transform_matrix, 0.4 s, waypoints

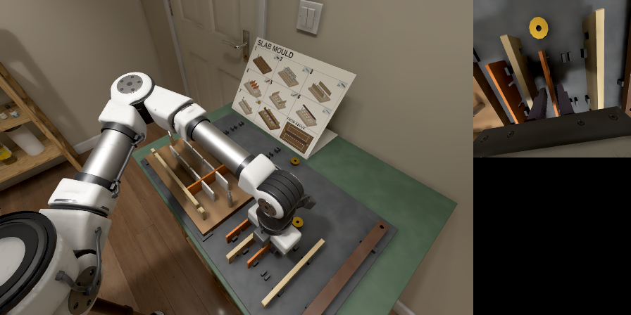R 588 -119 48, 0 0 -100, 1 -100 0, 20. Base. Camera 412 -240 596, 40 53 -74, 77 -64 -4
matrix: 1.000 0.006 -0.004 0.588 0.006 -1.000 -0.002 -0.119 -0.004 0.002 -1.000 0.048; gripper: 0.020
base: 0.000 0.000 0.000

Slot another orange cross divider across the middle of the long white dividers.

gripper: 0.000
